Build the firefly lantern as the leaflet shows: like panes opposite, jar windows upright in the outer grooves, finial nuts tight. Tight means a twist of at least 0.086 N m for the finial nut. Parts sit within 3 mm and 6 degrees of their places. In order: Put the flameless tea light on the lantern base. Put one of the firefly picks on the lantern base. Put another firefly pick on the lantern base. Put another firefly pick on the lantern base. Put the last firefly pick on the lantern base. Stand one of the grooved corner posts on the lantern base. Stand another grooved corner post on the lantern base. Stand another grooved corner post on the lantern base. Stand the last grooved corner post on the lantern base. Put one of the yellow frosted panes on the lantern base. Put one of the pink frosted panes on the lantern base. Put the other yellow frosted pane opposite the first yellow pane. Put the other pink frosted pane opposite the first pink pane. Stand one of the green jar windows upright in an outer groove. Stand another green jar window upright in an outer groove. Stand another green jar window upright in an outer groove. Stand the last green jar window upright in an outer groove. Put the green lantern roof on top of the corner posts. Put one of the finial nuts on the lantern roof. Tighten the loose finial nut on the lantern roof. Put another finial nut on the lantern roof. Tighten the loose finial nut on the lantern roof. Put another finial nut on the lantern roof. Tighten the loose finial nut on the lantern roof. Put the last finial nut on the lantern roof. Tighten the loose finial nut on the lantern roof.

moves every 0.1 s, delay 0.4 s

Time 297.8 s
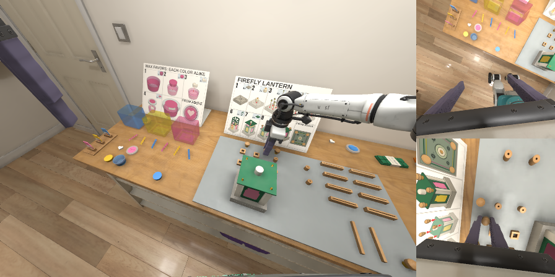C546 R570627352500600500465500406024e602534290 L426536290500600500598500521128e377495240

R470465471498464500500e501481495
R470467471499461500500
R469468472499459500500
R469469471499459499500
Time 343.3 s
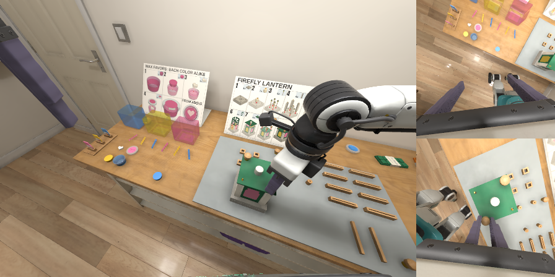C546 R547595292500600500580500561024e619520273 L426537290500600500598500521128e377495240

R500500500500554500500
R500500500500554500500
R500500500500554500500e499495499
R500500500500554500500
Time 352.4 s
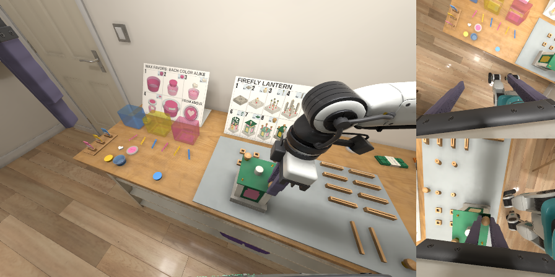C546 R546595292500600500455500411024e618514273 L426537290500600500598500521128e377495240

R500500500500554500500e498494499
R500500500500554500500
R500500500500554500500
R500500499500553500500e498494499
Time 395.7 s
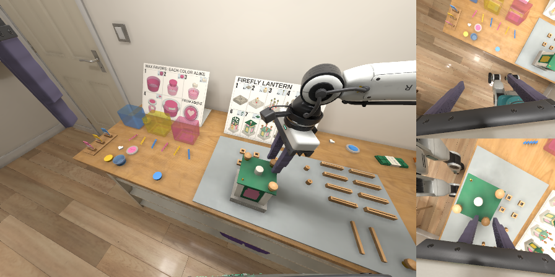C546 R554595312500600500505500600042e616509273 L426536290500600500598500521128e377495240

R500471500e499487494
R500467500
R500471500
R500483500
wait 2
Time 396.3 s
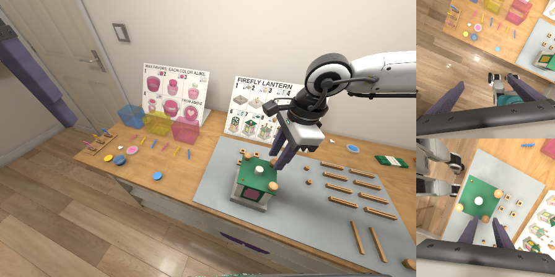C546 R554589312500600500506500600042e616507271 L426537290500600500598500521128e377495240

hold
hold
B500500499
B500500491
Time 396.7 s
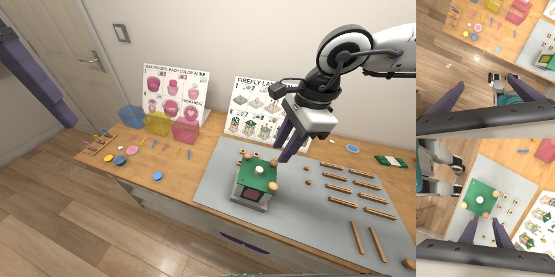C546 R554581312500600500506500600042e616504270 L426537290500600500598500521128e377495240

B500500476
R501500500 B500500460
R502500500 L502500501 B500500447
B500500438
B500500434
B500500435
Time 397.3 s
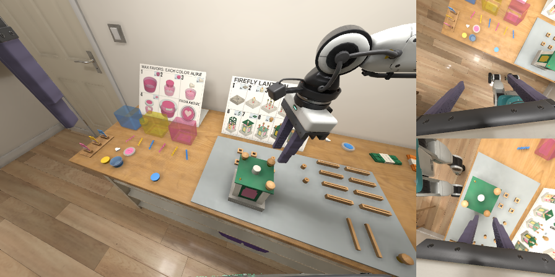C546 R554581312500600500506500600042e616504270 L426537290500600500598500521128e377495240

B500500441
B500500452
B500500465
B500500481
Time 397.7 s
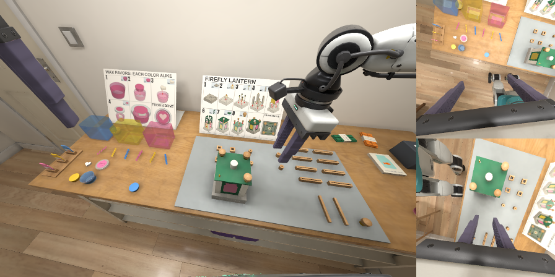C546 R554581312500600500506500600042e616504270 L426537290500600500598500521128e377495240

R499500500 L499500499
L498500499
hold
hold
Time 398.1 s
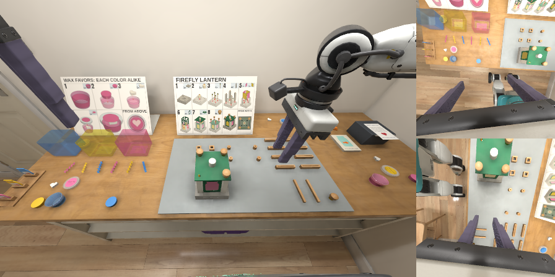C546 R554581312500600500506500600042e616504270 L426537290500600499598500521128e377495240

hold
R511508498500497500500
R524516496500493500500
R536523494500485500500
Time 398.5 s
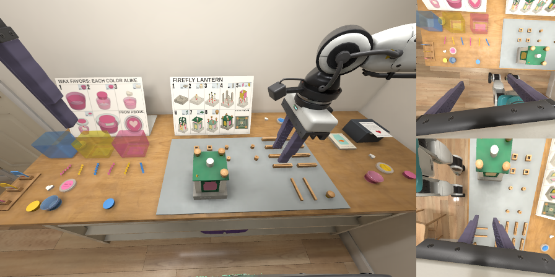C546 R554581312500600500506500600042e616504270 L426537290500600500598500521128e377495240

R544528493500476500500
R546531493500468500500
R547532492500464500500
R547531492500462499500
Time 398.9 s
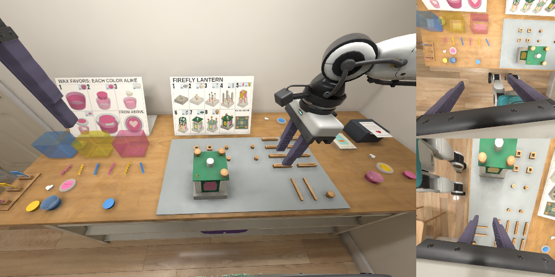C546 R559585311500600500500500600042e620508267 L426537290500600500598500521128e377495240

R547531492500461499500e516532468
R547531493500462499500
R548531492500465499500
R543528493501471500500
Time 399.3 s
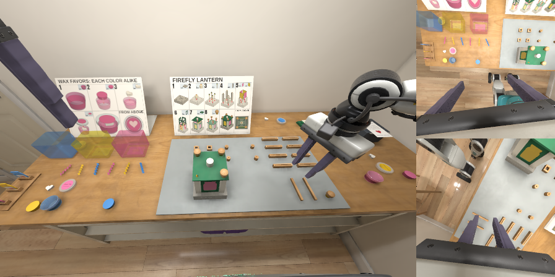C546 R579598308499600500456500590042e631521254 L426537290500600500598500521128e377495240

R537524494501478500500
R529519496500487499500
R521513497500494499500
R511507498
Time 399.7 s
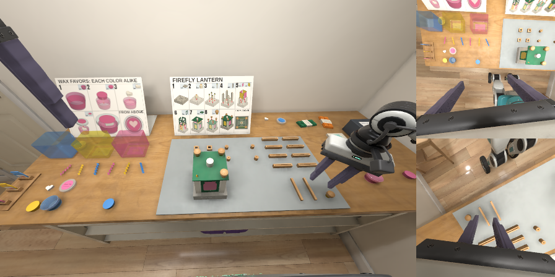C546 R600612304500600499415500552042e637533240 L426537290500600500598500521128e377495240

hold
hold
hold
hold
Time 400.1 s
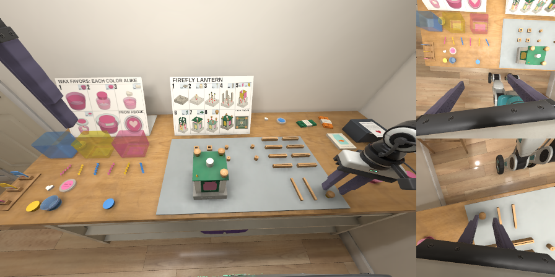C546 R614621302500600500405500532042e638536233 L426537290500600500598500521128e377495240

hold
hold
R499500501
hold
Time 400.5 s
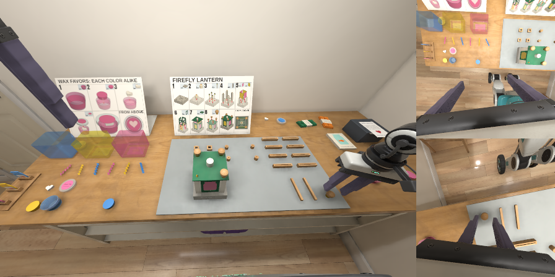C546 R614622302500600500405500531042e638536232 L426537290500600500598500521128e377495240

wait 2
R502509498
R503518497
R502519498
R501515500
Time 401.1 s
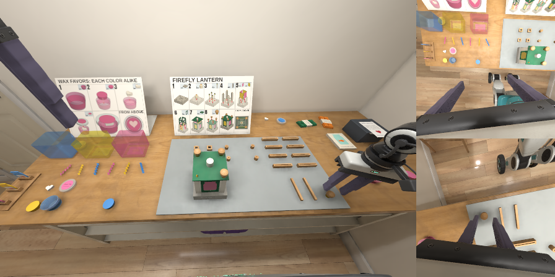C546 R614622302500600500405500531042e638536233 L426537290500600500598500521128e377495240

R500509500
hold
hold
hold
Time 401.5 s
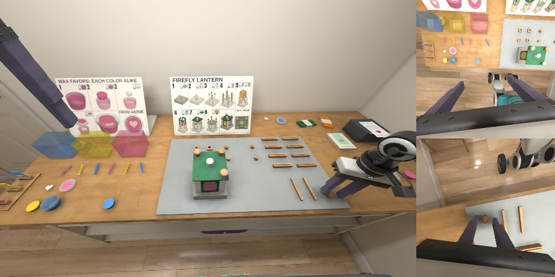C546 R615628301500600500405500531042e638536234 L426537290500600500598500521128e377495240

R500500500500500500474
hold
hold
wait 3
R497493500
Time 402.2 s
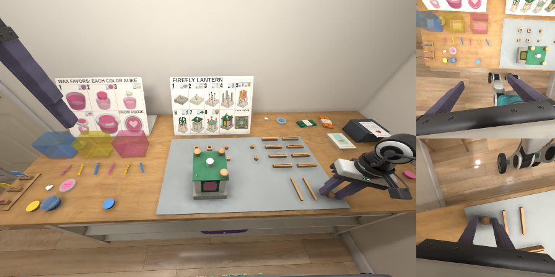C546 R615630301500600500405500531042e638536234 L426537290500600500598500521128e377495240

R492481500
R479473501500495500490
R462471501500487500500
R451472501500478500500
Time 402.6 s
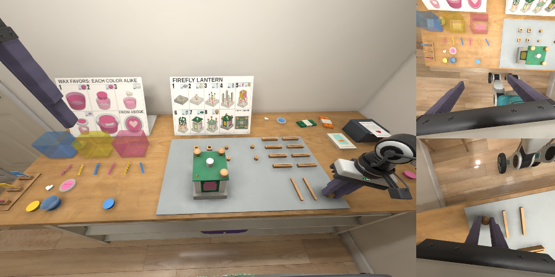C546 R615630301500600500405500531024e638536234 L426537290500600500598500521128e377495240

R447475501499470500500
R446478501499464500500
R447479501499459501500
R449479501499457501500
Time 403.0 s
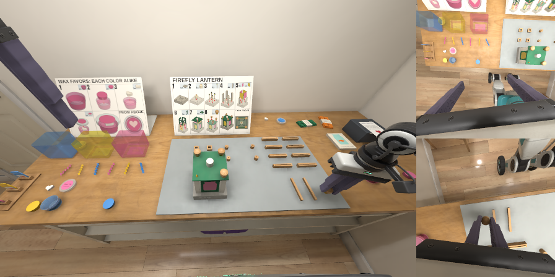C546 R605619301500600501403500522024e638535235 L426537290500600500598500521128e377495240

R451480501500457501500e483483536
R453482501500458501500e479481536
R454482501500458501500
R455482501500457501500
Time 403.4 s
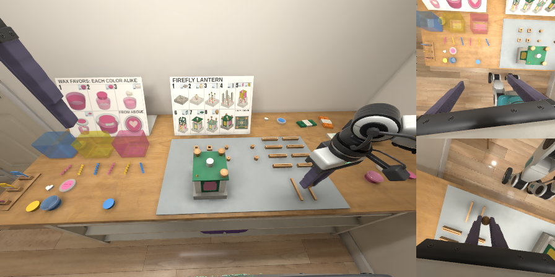C546 R582609302501600500405501468024e634530250 L426537290500600500598500521128e377495240

R455483501499457501500
R455483501499457500500
R455482501500457500500e466485529
R454481501500457501500e464485526
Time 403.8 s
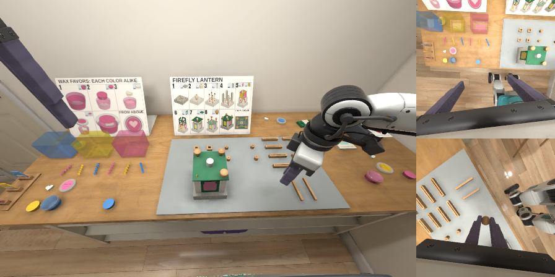C546 R560600302501600500445501417024e625523266 L426537290500600500598500521128e377495240

R452480502500457501500e462488525
R450480502500457501500e457490524
R447480501500458500500
R445481501500461501500
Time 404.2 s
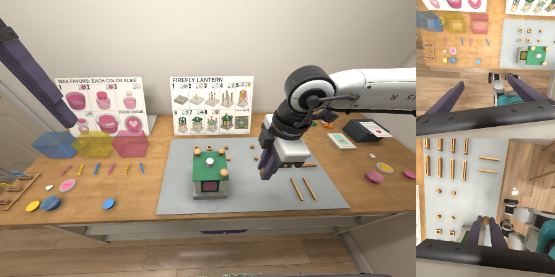C546 R540592303501600500509500400024e611516281 L426537290500600500598500521128e377495240

R444485502500465501500
R449498501500474501500
R459515501501486500500
R473524501501494501500
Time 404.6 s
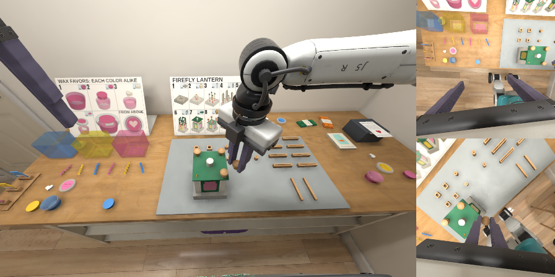C546 R518583304501600500568499427024e591511292 L426537290500600500598500521128e377495240

R489525501
R498518501e499506502
R500508500
hold
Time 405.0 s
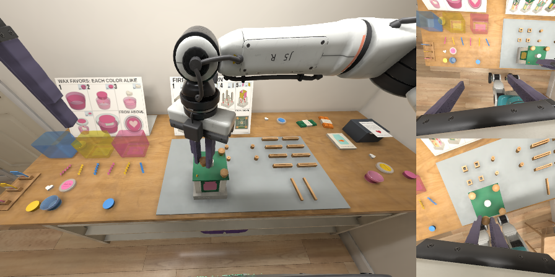C546 R496582304501600500591499459024e570513298 L426537290500600500598500521128e377495240

hold
R501500501
hold
hold
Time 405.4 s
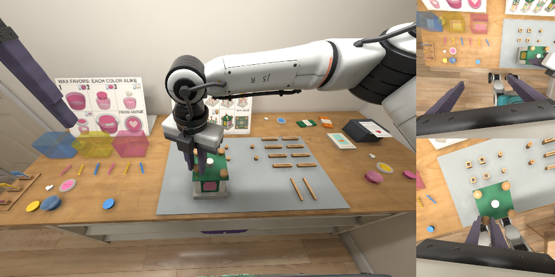C546 R492590304500600500592500461024e567516300 L426537290500600500598500521128e377495240

hold
hold
hold
R500501499
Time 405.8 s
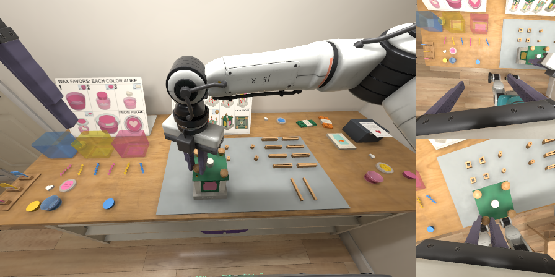C546 R492590304500600500592500461024e567516299 L426537290500600500598500521128e377495240

R499502497
R499504497
R499504497
R499504496
R499505496
R499505498
R500505500
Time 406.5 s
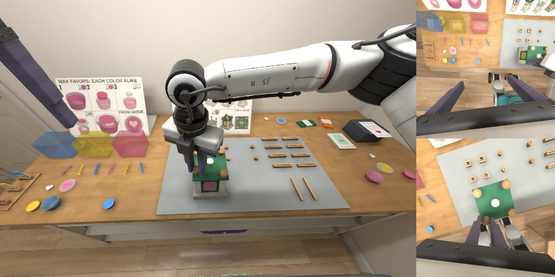C546 R492592303500600500592500461024e567516300 L426537290500600500598500521128e377495240

R501505500
R501504500
hold
R500501500
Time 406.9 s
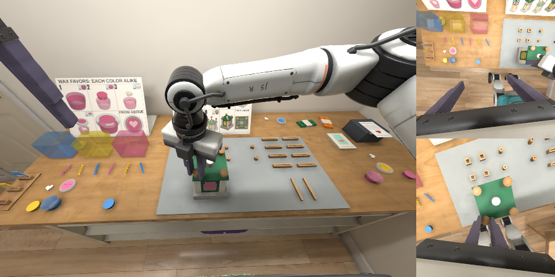C546 R492594302500600500592500461024e566517300 L426537290500600500598500521128e377495240

hold
hold
hold
R500501500500513500500
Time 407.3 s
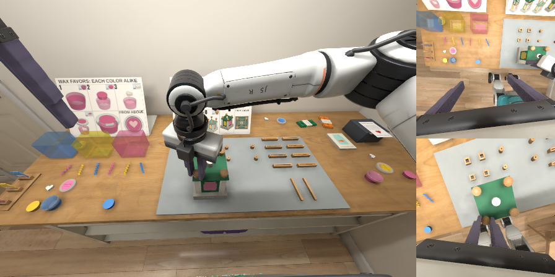C546 R492595302500600500592500461024e567518300 L426537290500600500598500521128e377495240

R500501500500527500500
R500501500500539500500
R500501501500547500500e497491498
R500501501500551500500
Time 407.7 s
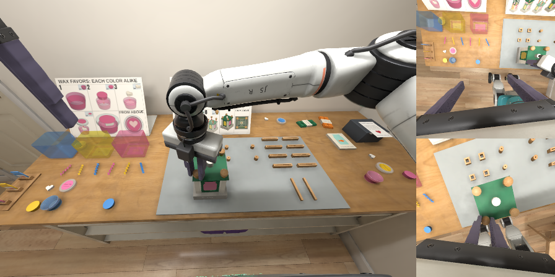C546 R492595302500600500591500458024e567518300 L426537290500600500598500521128e377495240

R500501500500552500500
R500501500500551500500
R500501500500551500500
R500501501500551500500e496488496
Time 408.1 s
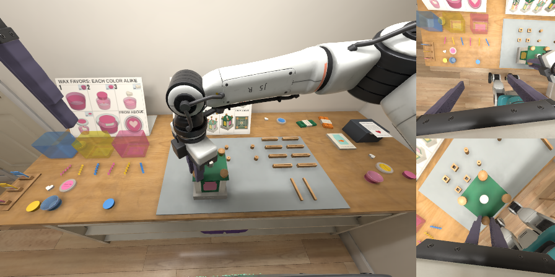C546 R492595302500600500549500413024e566516300 L426537290500600500598500521128e377495240

R500501500500551500500
R500501500500551500500
R501501500500551500500
R501501500500551500500
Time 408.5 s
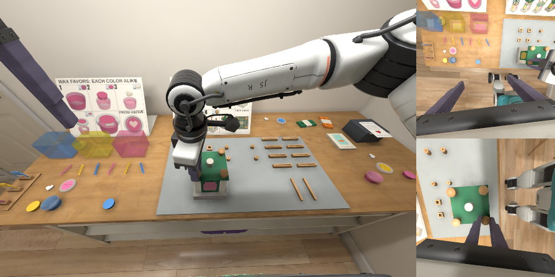C546 R492595303500600500472500404024e565512299 L426537290500600500598500521128e377495240

R501501500500551499500
R501501500500551499500
R501501500500551499500e494486494
R501501499500551499500
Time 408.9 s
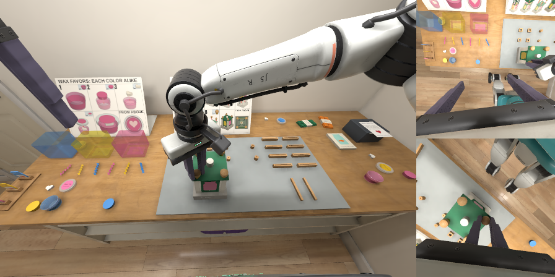C546 R492595303500600500412500452024e564507297 L426537290500600500598500521128e377495240

R501501499500550499500
R501501499500546500500
R501501499500541500500
R500501499500530499500
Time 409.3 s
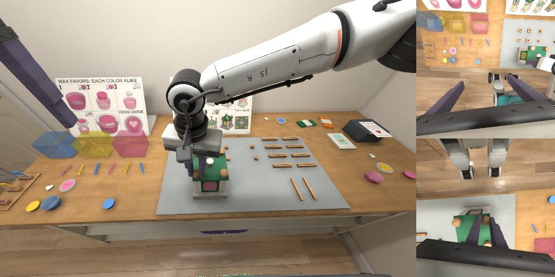C546 R492595303500600500404500529024e562502295 L426537290500600500598500521128e377495240

R500501500500519499500
R500501500499509500500
hold
hold
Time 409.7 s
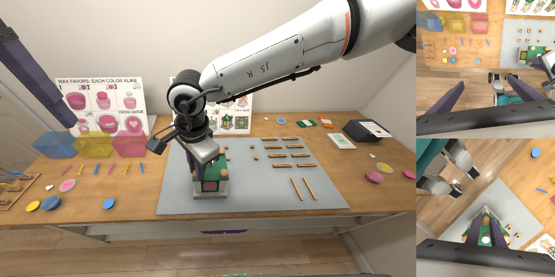C546 R492595303500600501443499582024e560497292 L426537290500600500598500521128e377495240

hold
R500501499500499500510
hold
hold
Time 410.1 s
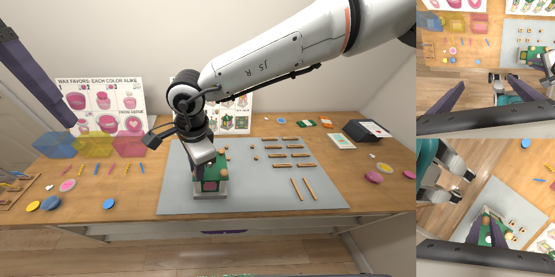C546 R492595303500600500453500588024e559495291 L426537290500600500598500521128e377495240

hold
hold
hold
R500500501500493500500
R500500501500481500500
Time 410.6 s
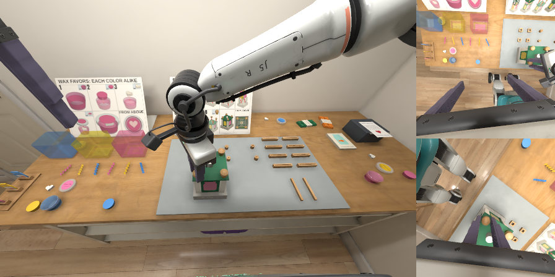C546 R492595303500600500453500588034e559495291 L426537290500600500598500521128e377495240

R499500501500467500500
R499500501500456500500
R500500500500450500500
R500500500500448500500
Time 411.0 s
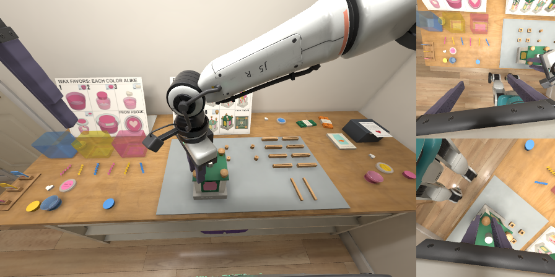C546 R492595303500600500445500584034e560496292 L426537290500600500598500521128e377495240

R499500500500448500500
R499500500500448500500e502509504
R500500500500448500500
R499500499500448500500
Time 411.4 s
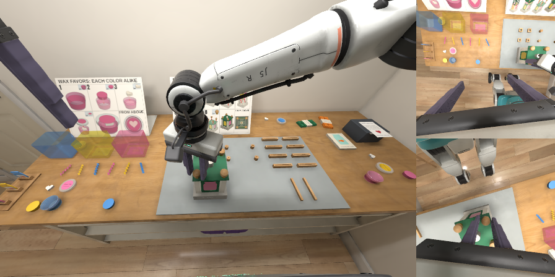C546 R492595303500600500405500530034e562501294 L426537290500600500598500521128e377495240

R500501499500448500500
R500500500500448500500
R499500500500448500500
R500500500500448500500
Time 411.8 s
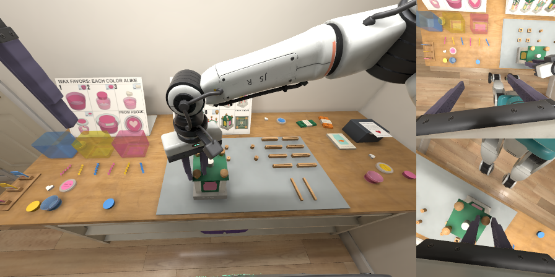C546 R492595303500600500412500452034e564506297 L426537290500600500598500521128e377495240

R500500500500448500500e501507502
R500500499500447500500
R499500499500447500500
R500501499500448499500
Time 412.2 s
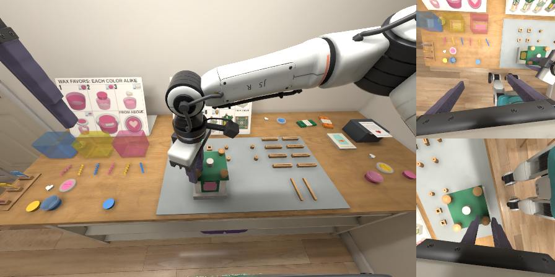C546 R492595303500600500474500404034e565512298 L426537290500600500598500521128e377495240

R501500500500448499500
R501500500499448500500
R500500500499448500500e501505501
R501500500500448500500
